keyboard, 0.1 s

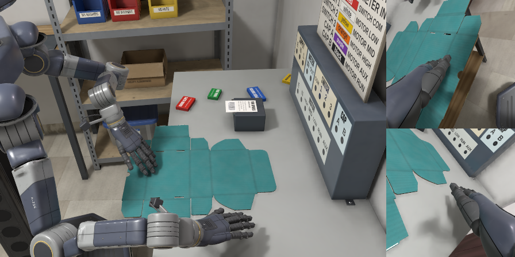R 25 796 545, 14 99 9, 82 -17 54, 29, tips 56 104 74, 26 142 99, 4 153 102, -17 144 98, -40 121 88. L -259 794 873, -18 98 12, -80 -21 55, 29, tips 55 -104 75, 26 -141 100, 4 -154 102, -18 -145 97, -39 -120 89. Base. Camera 1614, -3 61 79, 100 4 0

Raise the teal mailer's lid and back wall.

R> d4 f6 w1 q1 L> f4 little -1 0 0
